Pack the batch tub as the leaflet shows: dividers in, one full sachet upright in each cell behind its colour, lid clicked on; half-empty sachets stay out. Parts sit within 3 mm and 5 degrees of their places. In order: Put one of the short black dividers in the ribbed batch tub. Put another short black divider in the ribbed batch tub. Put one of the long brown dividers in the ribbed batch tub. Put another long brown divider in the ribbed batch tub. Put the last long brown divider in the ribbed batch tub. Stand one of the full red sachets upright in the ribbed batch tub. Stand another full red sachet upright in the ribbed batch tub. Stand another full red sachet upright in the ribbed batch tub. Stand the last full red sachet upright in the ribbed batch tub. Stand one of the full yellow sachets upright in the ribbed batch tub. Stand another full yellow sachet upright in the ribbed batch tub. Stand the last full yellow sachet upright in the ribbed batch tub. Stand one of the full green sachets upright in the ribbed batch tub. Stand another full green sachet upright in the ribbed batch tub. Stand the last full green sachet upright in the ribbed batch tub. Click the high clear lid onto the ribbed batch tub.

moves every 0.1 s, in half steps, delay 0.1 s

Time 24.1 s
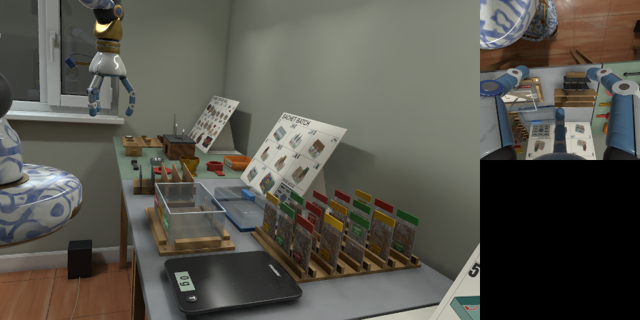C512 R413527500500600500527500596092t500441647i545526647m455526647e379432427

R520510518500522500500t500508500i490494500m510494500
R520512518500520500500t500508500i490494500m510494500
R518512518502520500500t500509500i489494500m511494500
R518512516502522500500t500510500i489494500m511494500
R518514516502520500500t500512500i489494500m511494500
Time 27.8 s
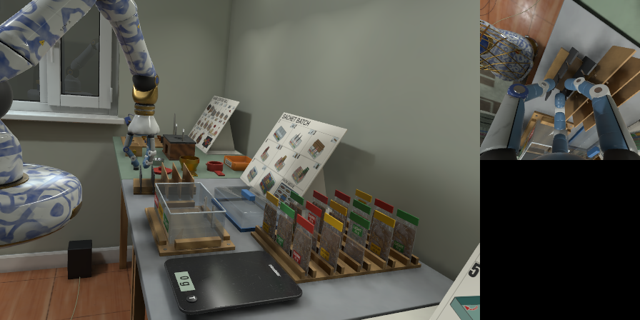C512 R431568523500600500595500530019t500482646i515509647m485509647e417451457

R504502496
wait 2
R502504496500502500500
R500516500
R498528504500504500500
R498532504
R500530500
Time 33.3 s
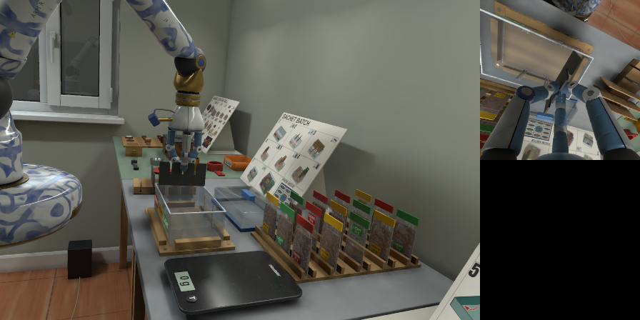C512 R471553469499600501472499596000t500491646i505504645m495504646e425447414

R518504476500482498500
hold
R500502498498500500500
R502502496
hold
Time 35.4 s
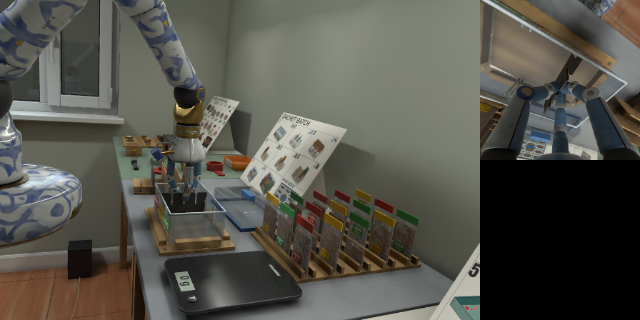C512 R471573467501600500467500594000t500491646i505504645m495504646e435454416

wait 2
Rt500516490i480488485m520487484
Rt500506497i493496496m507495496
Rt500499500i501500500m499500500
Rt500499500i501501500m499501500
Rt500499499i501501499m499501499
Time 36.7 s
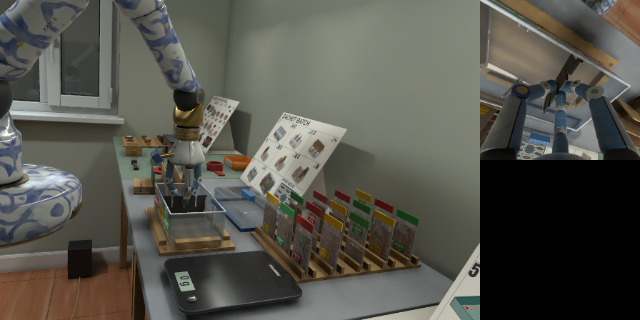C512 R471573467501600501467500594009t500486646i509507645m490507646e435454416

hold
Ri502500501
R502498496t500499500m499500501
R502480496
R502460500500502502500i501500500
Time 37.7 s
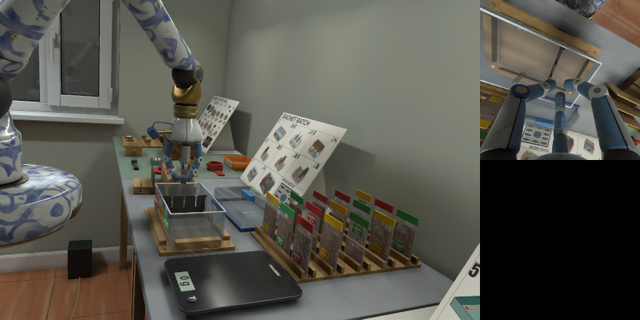C512 R468560473501600500483500598018t500483647i515508646m486508647e427448420

R479502542502534502500
R477502542502534502500
R477504542500534502500
R477504542500534502500
R479504542502534500500
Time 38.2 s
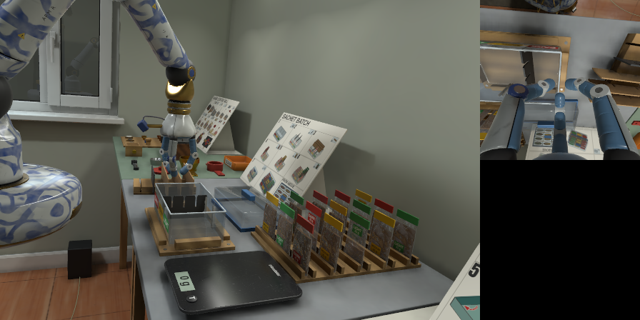C512 R462560486500600500516500599020t500482647i515509646m484509647e426447429

R479502542502534500500
R477502542502534502500
R477504542500536502500
R477504542500534500500e505516552
R477502542502534500500
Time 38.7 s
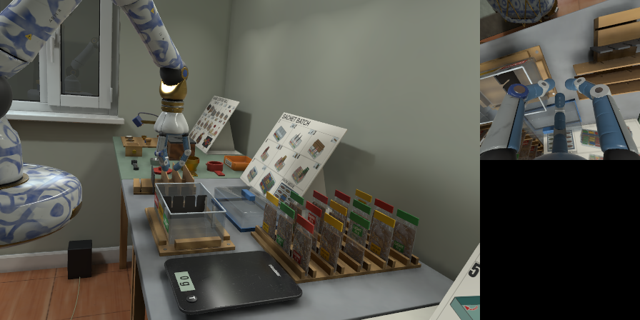C512 R455561498500600499548500588020t500482647i515509646m484509647e424448438

R479502542502534502500
R479504542502534502500
R479504542502534500500
R477502540500534500500
R477502540500536502500
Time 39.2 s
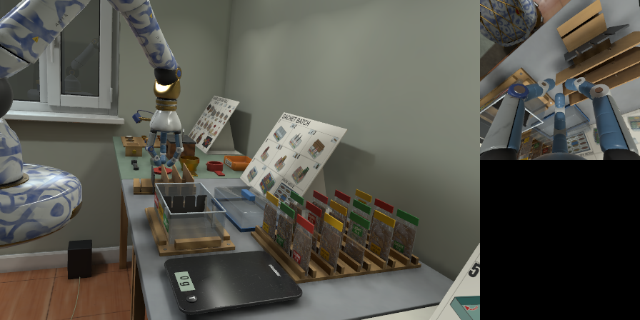C512 R449561511500600500574500568020t500482647i515509646m484509647e422449446

R477504542502534502500
R479504542502534500500
R477508542502534500500
R479514540502534500500
R486524530500526500500
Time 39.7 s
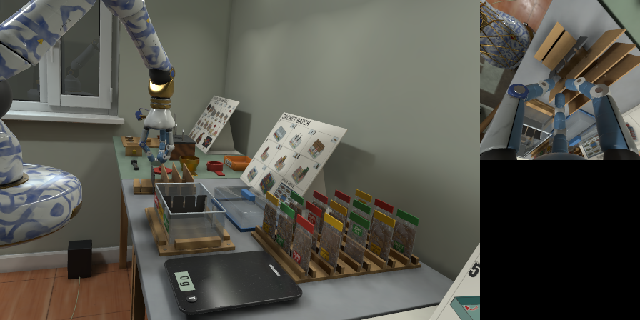C512 R442562523500600500592500539020t500482647i515509646m484509647e419452456

R490532520500518500500
R496522510502510500500
hold
R502502496
hold
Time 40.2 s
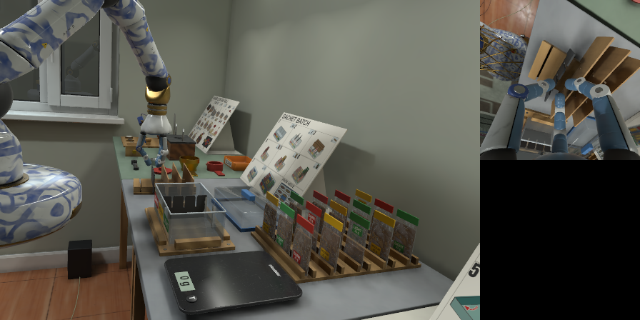C512 R440567527501600500596499528020t500482647i515509646m484509647e419454460

R502506496
R502518496500498502500
R502532496
R502536496
R500534496
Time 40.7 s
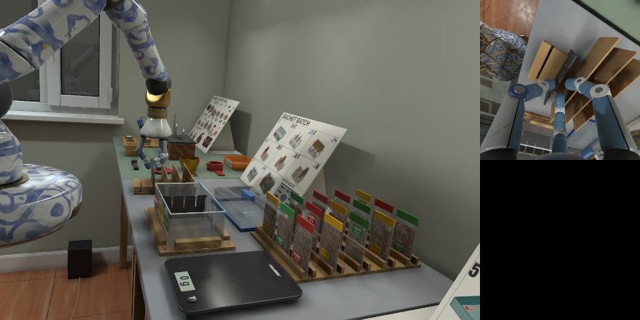C512 R440572527500600500596500529020t500482647i515509646m484509647e421457462

R500520498
hold
hold
Rt500503500i498499500m503498500
Rt500505500i496497500m505497500
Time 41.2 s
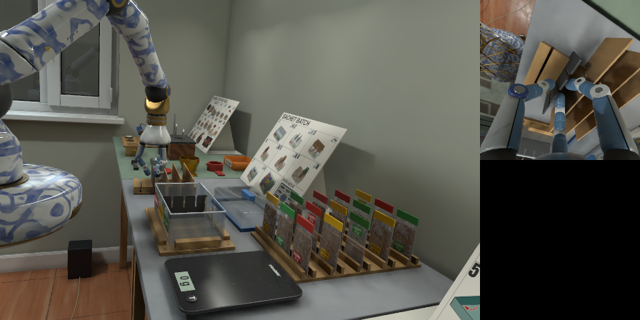C512 R439575527500600500596500529019t500483647i515509646m485509647e422458463

Rt500505500m505497499
Rt500505500i496497500m506497499
Rt500505500i496498500m505497500
Rt500505500i496498500m504498500
Rt500500499i495497500m500500499
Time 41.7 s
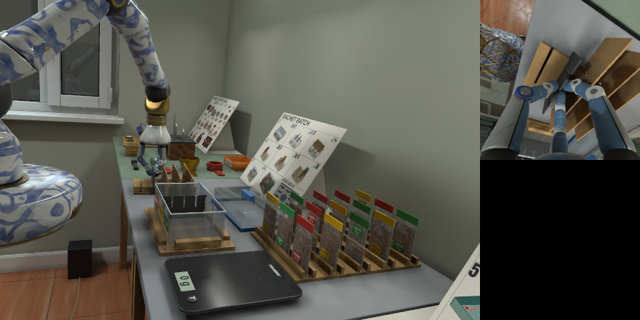C512 R439575527500600500596500529005t500489647i510506647m491505647e422458463

Rt500499499m499500499
Ri495496499
Rt500507497i494496496m507495497
Rt500517492i485491489m518489489
Rt500524486i477486480m526485480
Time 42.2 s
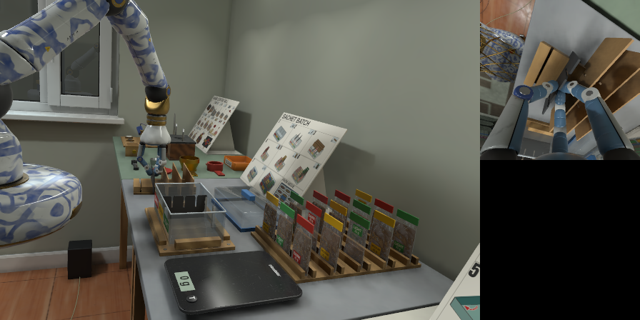C512 R439575527500600500596500529001t500490646i506504646m493504646e422458463

Rt500524485i475484478m526484478
Rt500522486
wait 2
R504478496i475484478
R502450496
R502424496
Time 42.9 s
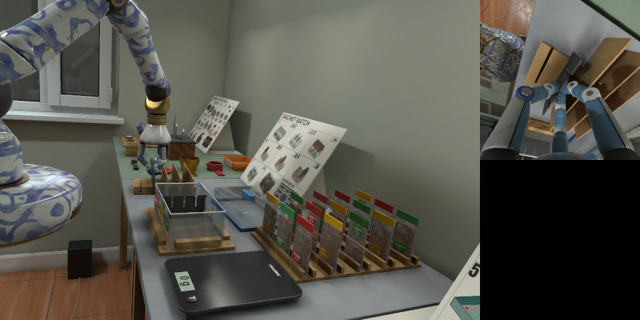C512 R439571527500600500596500529000t500491646i505504646m495504645e420455461

R504412494500498502500
R512418478500488502500
R520434462500478500500
R527462448498470500500
R531488440498466500500
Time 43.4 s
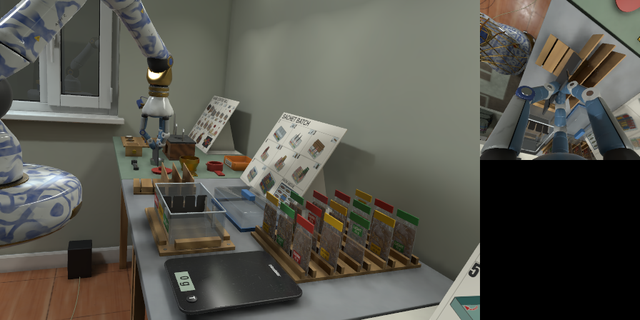C512 R442550522500600501592499540000t500491646i505504646m495504645e415447449

R535502436500464502500
R535504434500462502500
R533504436500462500500e522506484
R531506436498462500500
R533506436498464500500
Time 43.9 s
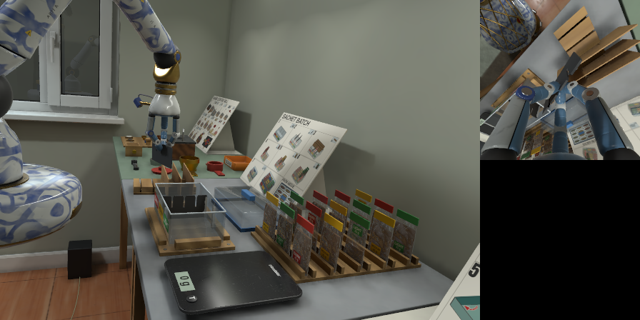C512 R450550505500600500572500569000t500491646i505504646m495504645e417444438

R535504436500464500500
R533504436500462500500
R531504436498462500500
R533504438498464500500
R533504436500464500500
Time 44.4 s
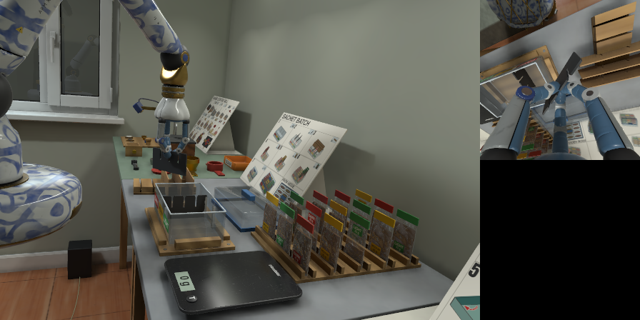C512 R459551489500600500543500590000t500491646i505504646m495504645e418443429

R533504436500462500500
R533504436500462500500
R533506436498464500500
R533506436498464500500
R531504436500462500500
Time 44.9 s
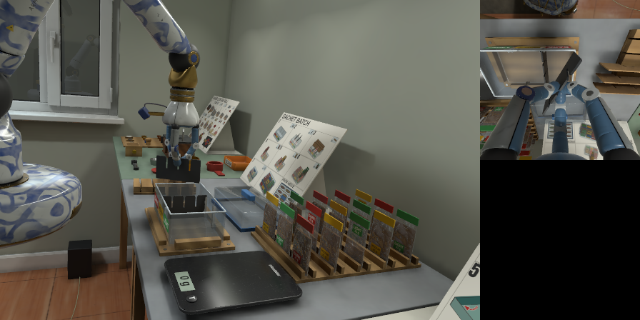C512 R467552472500600500509500600000t500491646i505504646m495504645e420443420

R533504436500462500500
R533504436498462500500
R533504438498464500500
R529506442500468500500
R525506452500472500500
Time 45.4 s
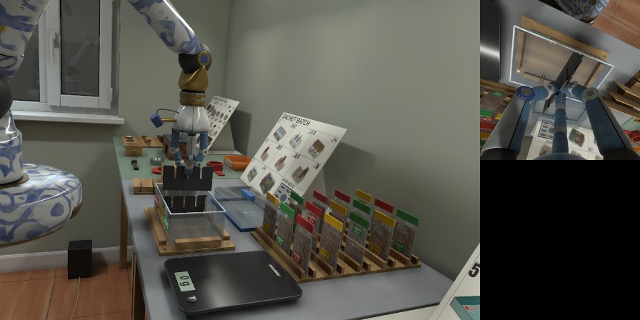C512 R475552455500600500474500597000t500491646i505504646m495504645e422444410

R514502472498484500500
R506502490
hold
R502502496500500500500
hold
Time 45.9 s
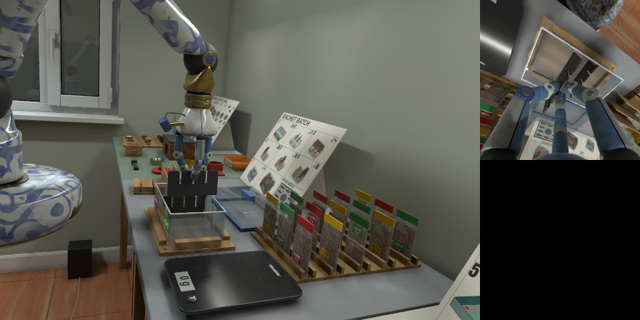C512 R478553450500600499464501593000t500491646i505504646m495504645e422445409

hold
R502504498
hold
R502504498
R502504498
R502504498
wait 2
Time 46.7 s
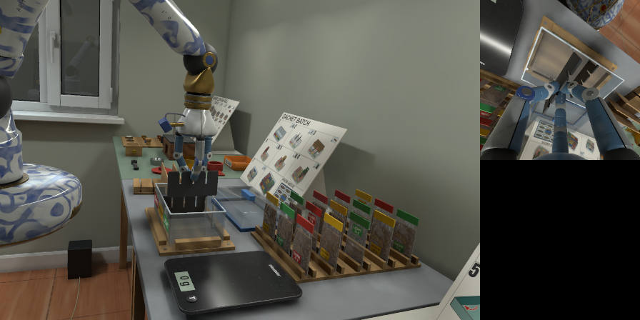C512 R478553451500600499464501593000t500491646i505504646m495504645e422445409

R500512498500500502500
R500522498498500502500
R502530498
R502532498
R502534496e524516514
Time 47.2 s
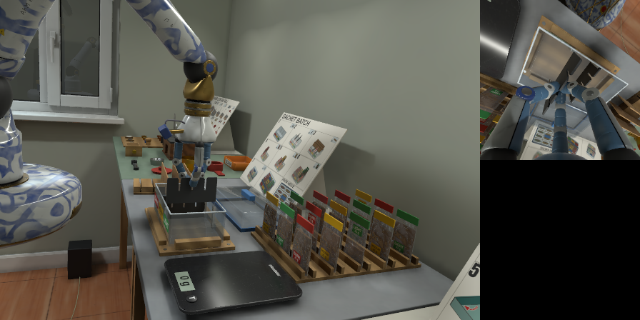C512 R478558451499600498464501593000t500491646i505504646m495504645e426447409

R502534496
R502536498
R502536498
R502538496
R502540496
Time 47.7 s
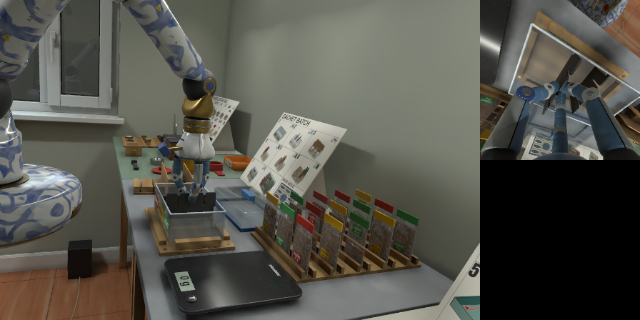C512 R477568450499600498464501593000t500491646i505504646m495504645e431452409

R502536498
R502526496
R502514496
hold
hold
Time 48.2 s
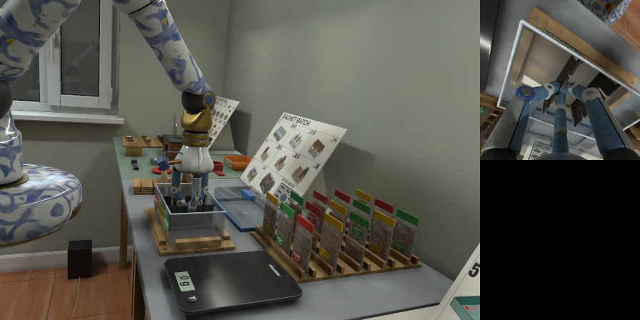C512 R477573450499600498464501593000t500491646i505504646m495504645e434454409

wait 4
R504500496
hold
hold
hold
Rt500519488i477486481m522486482
Rt500510494i489492490m511492491
Rt500498499i502500498m498500499
Rt500494501i508503501m493503501
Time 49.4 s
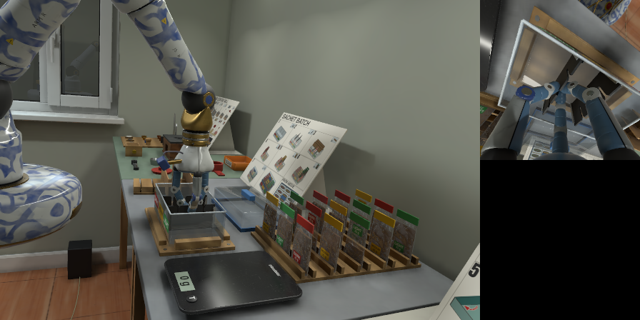C512 R478573450499600498464501593001t500491646i506505645m494505645e434454409

Rt500493501i508503502m493503502
Ri508502502m493502502
Rt500498500i506501501m495501501
Ri501500500m498500500
Rt500501500i499500500m500499500
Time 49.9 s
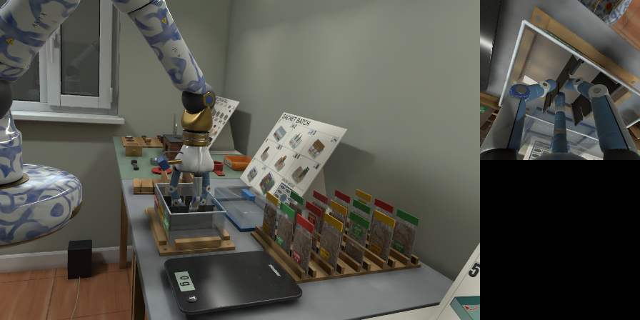C512 R478573450499600498464502593016t500485646i514508647m486508647e434454409

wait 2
R502480498m501500500
R500456500t500497500i502501500m498501500
R496444512500510500500
R492444528500518502500
R485464544502526502500m499501500
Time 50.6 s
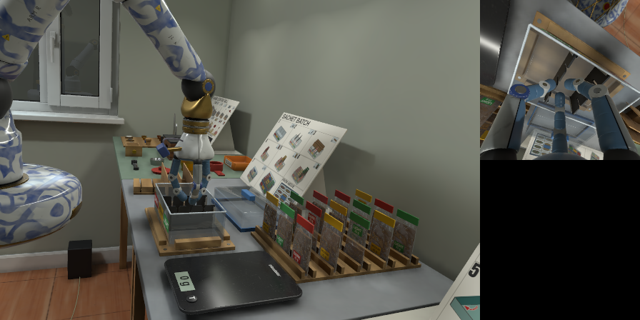C512 R477563452500600498469502595019t500482647i515509647m485508647e427448411

R481490552502532502500
R479502556500536500500
R479504558500536500500
R479504558502536500500
R481504558502534502500
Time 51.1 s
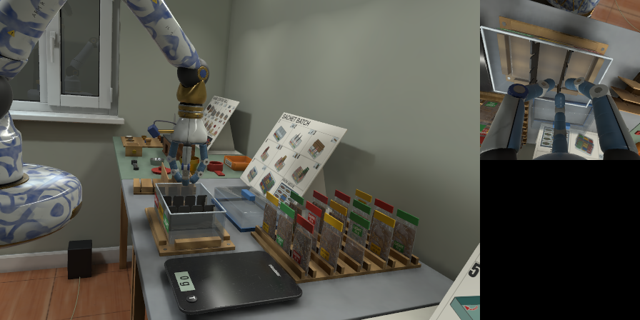C512 R471560468500600498500502600020t500482646i516509647m485509647e426447421

R481504556502534502500
R479504558502536500500
R479504556502536500500
R479504558502534500500
R479504556502536500500
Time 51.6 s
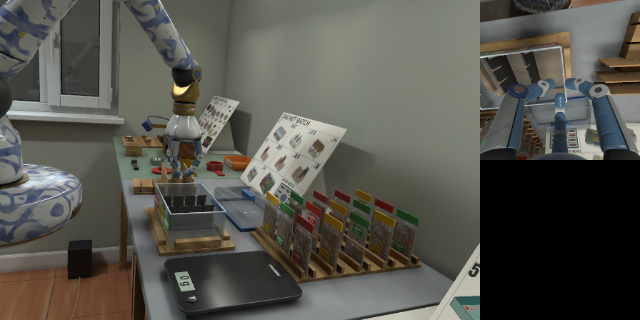C512 R465560485499600499534501594020t500482646i516509647m484509647e425447432

R479502558502536500500
R481502556500534500500
R481504556500534500500
R479504556502536500500
R479504556502536500500
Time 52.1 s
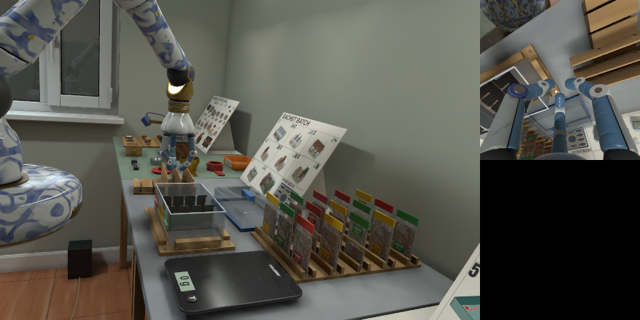C512 R459561501500600499563501577020t500482646i516509647m484509647e424449443

R479502558502534500500
R479502558502534500500
R479504556502536500500
R479506556502536500500
R481508556502536500500
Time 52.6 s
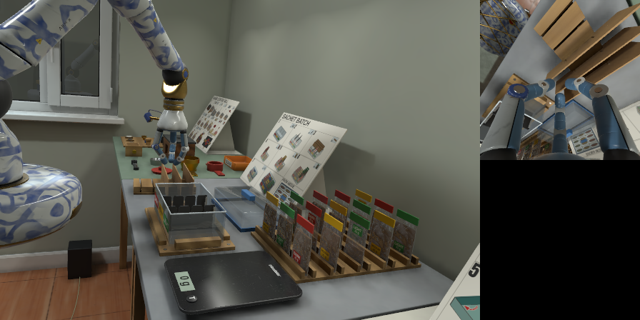C512 R453561518500600500586500551020t500482646i516509647m484509647e422453454

R481514554502534500500
R485526542502526500500e505544560
R492532526502516500500
R498522512502508500500
R500508502
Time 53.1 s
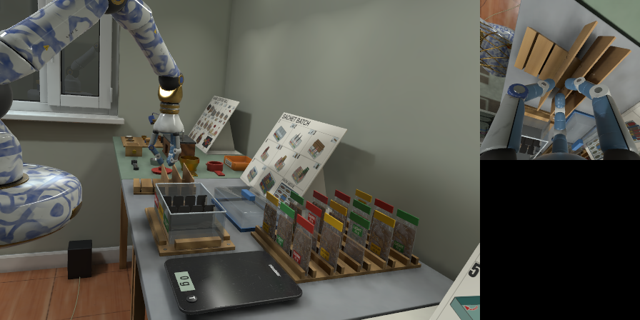C512 R448567530500600500596500529020t500482646i516509647m484509647e422458462

hold
hold
R504516494500500502500
R504532492
R502536494
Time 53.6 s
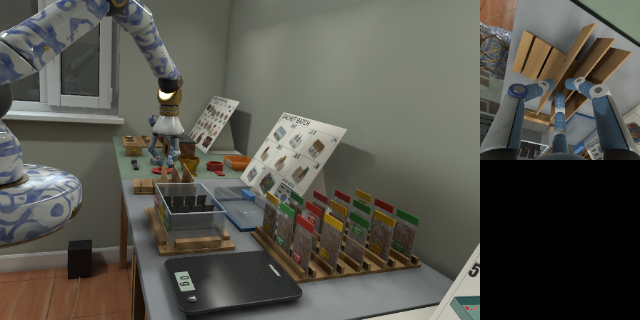C512 R448569530500600500596500528020t500482646i516509647m484509647e423460463

R502532496
R502520498
hold
hold
Rt500503500i497498500m503498500
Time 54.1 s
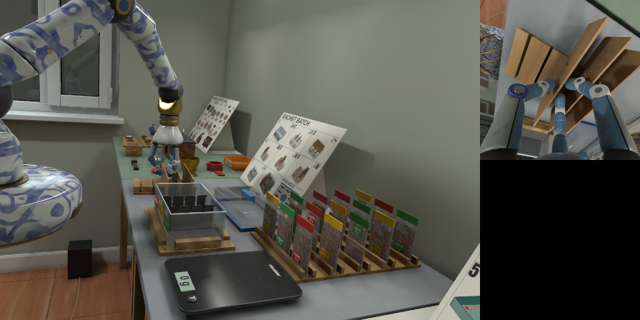C512 R448574530500600500596500529020t500482646i516509647m484509647e424461465

R502502496t500505500i495497500m505497500
Ri495497500
Rt500505500i494497499m505497499
Rt500505500i494497499m505497499
Rt500505500i495497500m505497500
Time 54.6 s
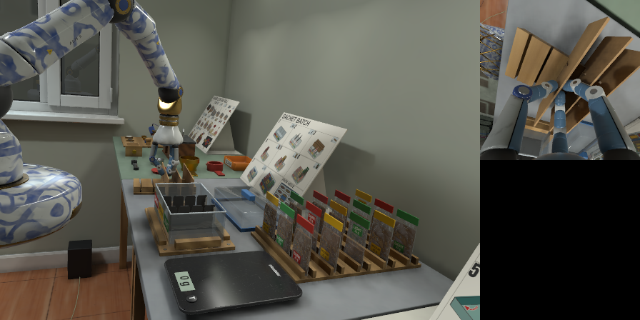C512 R448575530500600500596500529006t500488647i509506647m490506646e424461465

Rt500499500i500499500
Rm505497500
Rt500507497i493495496m506496496
Rt500517492i482489488m516490488
Rt500524486i473485479m524485478
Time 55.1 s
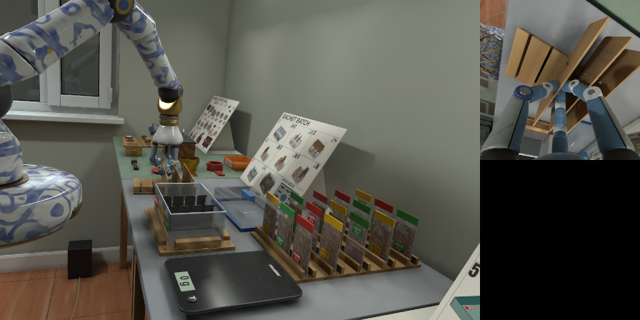C512 R448574530500600500596500529001t500490647i507504646m494504646e424461465

Rt500524485i472484477m526484476
Rm525484477
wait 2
R502478498
R502454496
R502434496
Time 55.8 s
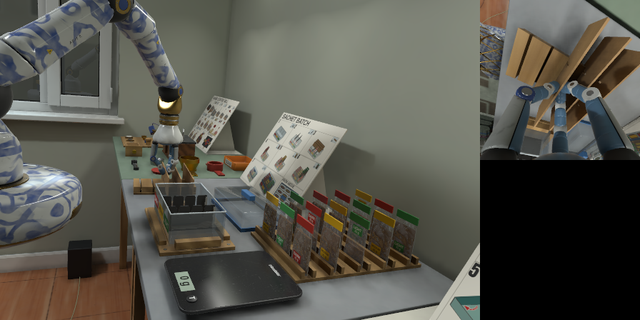C512 R448571530500600500596500529000t500491646i506504646m495504646e423459463

R504420494
R508418482
R516428464500498502500
R531458438
R545488417498498500500
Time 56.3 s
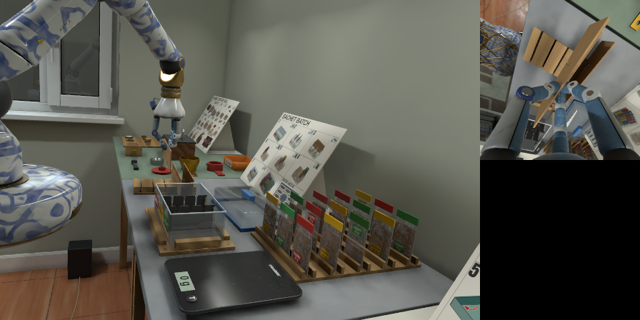C512 R451551525500600501596500529000t500491646i506504646m495504646e418450453

R549502407498496500500
R549506407
R549508405500498502500
R549508407500498500500
R547506407498496500500
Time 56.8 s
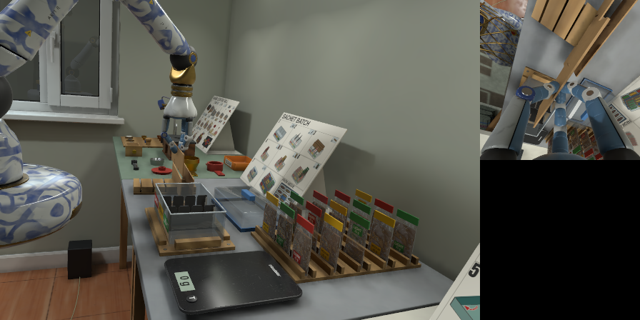C512 R463551500500600501595500532000t500491646i506504646m495504646e419445440

R547506407
R549508407500498500500
R549508407500498500500
R547506409498498500500
R543506415498498500500
